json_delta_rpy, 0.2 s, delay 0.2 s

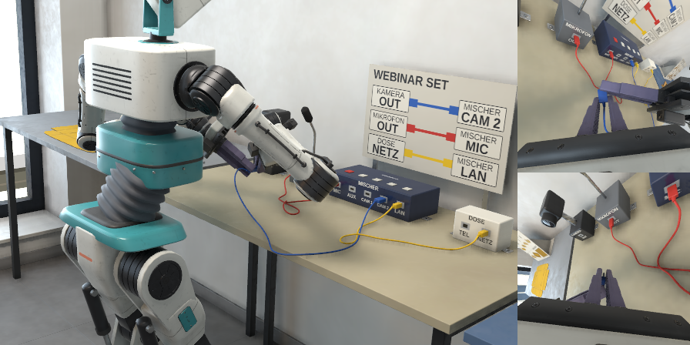R 454 12 99, 48 58 -66, -12 -70 -71, 10. L 420 26 93, 43 -68 -59, -13 -70 70, 20. Base. Camera -942 -1387 641, 68 68 -27, 72 -70 4

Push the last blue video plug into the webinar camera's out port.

{"right": {"position": {"x": -0.2, "y": -0.6, "z": 0.9}, "grip": 0.19}, "left": {"grip": 0.00}}
